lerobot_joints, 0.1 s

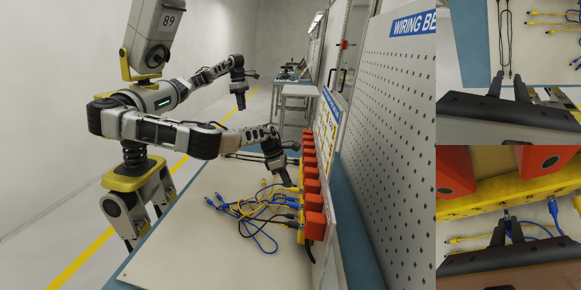R joints 82 2 -97 68 58 -71 74, 575 39 66, 47 0 -88, 0 -100 0, 14. L joints 147 86 -121 126 -76 99 -151, 331 340 261, 19 -4 -98, -21 -98 0, 24. Torso joints 444. Base. Camera 553 -764 530, -27 88 -38, 95 30 0
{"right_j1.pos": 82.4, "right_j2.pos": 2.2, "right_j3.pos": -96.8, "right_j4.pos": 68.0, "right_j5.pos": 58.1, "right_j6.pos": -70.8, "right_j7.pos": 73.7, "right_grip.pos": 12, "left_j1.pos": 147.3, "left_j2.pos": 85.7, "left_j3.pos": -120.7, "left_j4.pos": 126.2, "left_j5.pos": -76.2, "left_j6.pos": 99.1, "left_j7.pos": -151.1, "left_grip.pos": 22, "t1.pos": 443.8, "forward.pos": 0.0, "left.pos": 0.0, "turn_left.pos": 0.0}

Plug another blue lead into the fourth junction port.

{"right_j1.pos": 82.4, "right_j2.pos": 1.7, "right_j3.pos": -96.6, "right_j4.pos": 66.7, "right_j5.pos": 58.3, "right_j6.pos": -70.4, "right_j7.pos": 72.9, "right_grip.pos": 0, "left_j1.pos": 147.3, "left_j2.pos": 85.7, "left_j3.pos": -120.7, "left_j4.pos": 126.2, "left_j5.pos": -76.3, "left_j6.pos": 99.1, "left_j7.pos": -151.1, "left_grip.pos": 22, "t1.pos": 443.8, "forward.pos": 0.0, "left.pos": 0.0, "turn_left.pos": 0.0}
